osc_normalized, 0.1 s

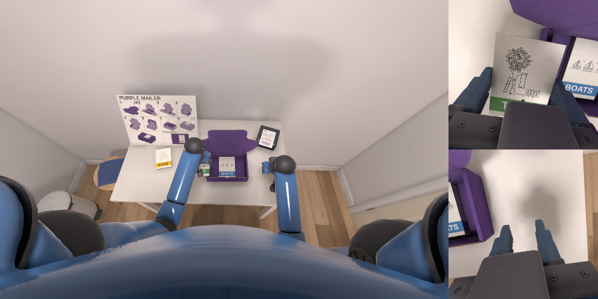R 438 -204 931, 34 1 -94, 3 -100 0, 36. L 474 131 904, 15 1 -99, 2 -100 -1, 88. Base. Camera 97 2 1699, 50 1 -86, 3 -100 0

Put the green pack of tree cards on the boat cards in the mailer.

[0.000, 0.000, 0.000, 0.000, 0.000, 0.000, 0.23, 0.014, -0.146, -0.004, 0.000, 0.000, 0.000, -0.79, 0.000, 0.000, 0.000]
